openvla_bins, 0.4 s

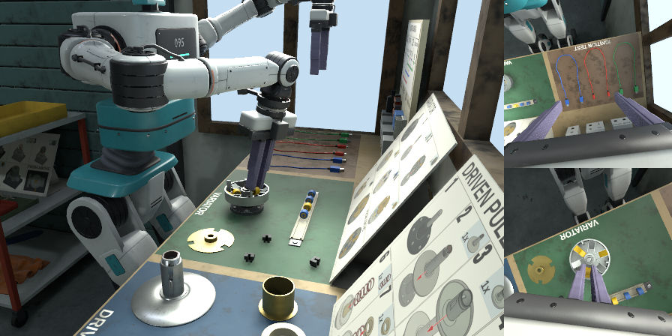R 7 34 903, -20 90 39, 73 -13 67, 13. L 205 -307 1223, 0 94 35, 33 -33 89, 128. Base. Camera 1217, 0 -94 -35

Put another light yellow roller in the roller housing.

129 130 129 128 128 128 0 128 128 128 128 128 128 255 128 128 128
